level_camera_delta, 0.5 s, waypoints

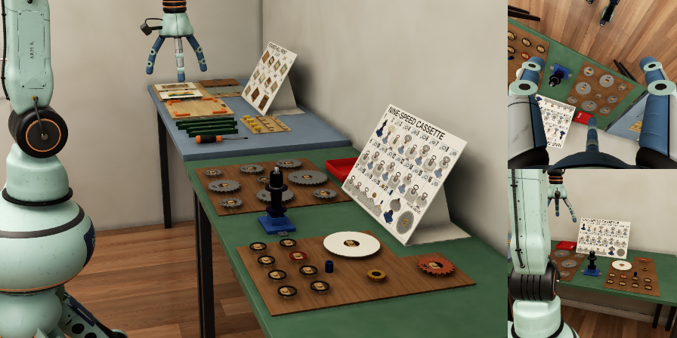R -200 302 1626, 0 100 0, -21 0 98, 142, tips 0 -82 147, 71 41 147, -71 41 147. Base. Camera 718, 0 33 94, 100 1 0

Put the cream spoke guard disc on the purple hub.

R501501501500500500500 B632536590
